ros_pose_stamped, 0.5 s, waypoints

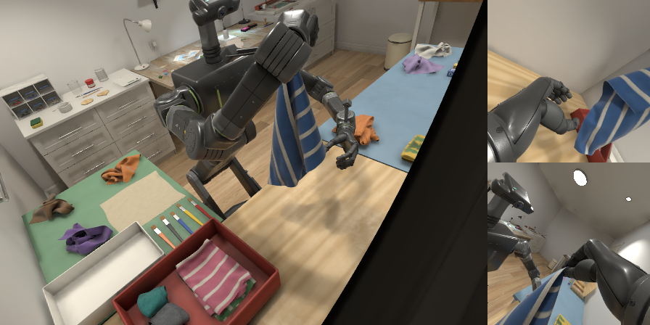R 417 -58 1386, -36 59 -72, -37 62 69, 0, tips 13 42 126, 20 51 126, 4 50 127, -12 47 122, -27 49 109. L 451 65 1001, -14 -99 0, -99 14 0, 46, tips 14 -17 124, 21 -77 125, 4 -77 125, -12 -78 122, -27 -80 109. Base. Camera 841 -563 1619, -63 44 -64, 68 72 -17
right_pose: {position: {x: 0.4168, y: -0.0581, z: 1.3859}, orientation: {x: 0.249, y: -0.894, z: -0.359, w: 0.102}}
right_gripper: {position: 0.0000}
right_thumb: {thumb_x: 0.0134, thumb_y: 0.0419, thumb_z: 0.1257}
right_index: {index_x: 0.0203, index_y: 0.0509, index_z: 0.1257}
right_middle: {middle_x: 0.0038, middle_y: 0.0500, middle_z: 0.1269}
right_ring: {ring_x: -0.0122, ring_y: 0.0467, ring_z: 0.1217}
right_little: {little_x: -0.0272, little_y: 0.0489, little_z: 0.1093}
left_pose: {position: {x: 0.4510, y: 0.0651, z: 1.0007}, orientation: {x: 0.463, y: -0.533, z: 0.464, w: 0.535}}
left_gripper: {position: 0.0457}
left_thumb: {thumb_x: 0.0144, thumb_y: -0.0166, thumb_z: 0.1242}
left_index: {index_x: 0.0210, index_y: -0.0773, index_z: 0.1252}
left_middle: {middle_x: 0.0040, middle_y: -0.0772, middle_z: 0.1251}
left_ring: {ring_x: -0.0125, ring_y: -0.0777, ring_z: 0.1218}
left_little: {little_x: -0.0273, little_y: -0.0796, little_z: 0.1095}
base: {forward: 0.0000, left: 0.0000, turn_left: 0.000}

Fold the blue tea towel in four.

right_pose: {position: {x: 0.4166, y: -0.0581, z: 1.3861}, orientation: {x: 0.249, y: -0.894, z: -0.359, w: 0.102}}
right_gripper: {position: 0.0002}
right_thumb: {thumb_x: 0.0177, thumb_y: 0.0680, thumb_z: 0.1160}
right_index: {index_x: 0.0196, index_y: 0.0358, index_z: 0.1196}
right_middle: {middle_x: 0.0050, middle_y: 0.0415, middle_z: 0.1226}
right_ring: {ring_x: -0.0122, ring_y: 0.0473, ring_z: 0.1217}
right_little: {little_x: -0.0271, little_y: 0.0495, little_z: 0.1093}
left_gripper: {position: 0.0458}
left_thumb: {thumb_x: 0.0146, thumb_y: -0.0163, thumb_z: 0.1242}
left_index: {index_x: 0.0209, index_y: -0.0774, index_z: 0.1252}
left_middle: {middle_x: 0.0041, middle_y: -0.0772, middle_z: 0.1251}
left_ring: {ring_x: -0.0125, ring_y: -0.0779, ring_z: 0.1218}
left_little: {little_x: -0.0274, little_y: -0.0797, little_z: 0.1095}
